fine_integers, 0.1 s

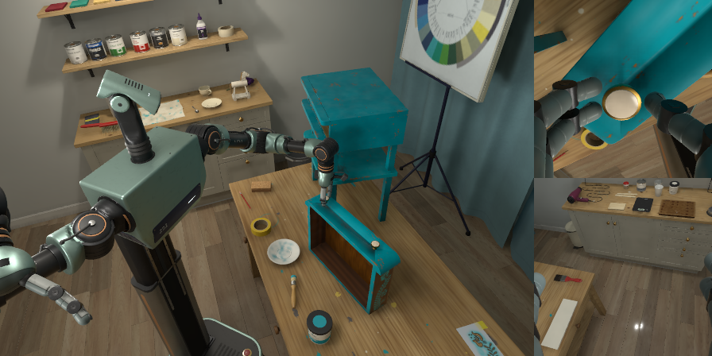R 365 -517 861, 77 -39 -50, -47 -88 -4, 126, tips 0 -75 146, 12 74 147, -12 74 147. L 429 467 337, 0 -1 -100, 18 -98 1, 34, tips 0 27 145, 12 -25 146, -12 -25 146. Camera 809 -561 1324, -41 67 -62, 88 47 -9
36462,-51670,86099,24696,-6467,14436,12610,0,-7491,14558,1151,7368,14672,-1152,7368,14672,42897,46743,33721,31226,2871,-36,3449,0,2658,14532,1151,-2494,14621,-1152,-2508,14643

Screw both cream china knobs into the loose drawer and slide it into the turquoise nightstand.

36461,-51654,86104,24689,-6469,14449,12610,0,-7487,14560,1152,7360,14675,-1151,7360,14675,42963,46812,33735,29559,10470,-27,3430,0,2641,14508,1152,-2506,14616,-1151,-2436,14639
